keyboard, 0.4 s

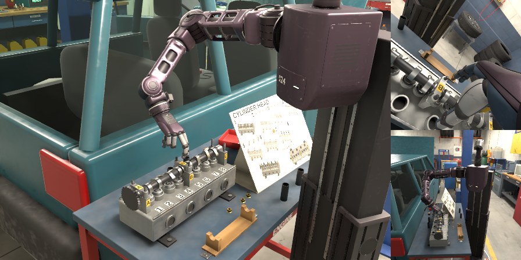R -54 544 1049, -2 100 -2, 74 0 -68, 78, tips 12 -6 104, 20 84 105, 5 85 105, -8 34 55, -18 33 50. Base. Camera 1559, 1 41 91, 100 -2 0

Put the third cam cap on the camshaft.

> a5 w1 e1 x1
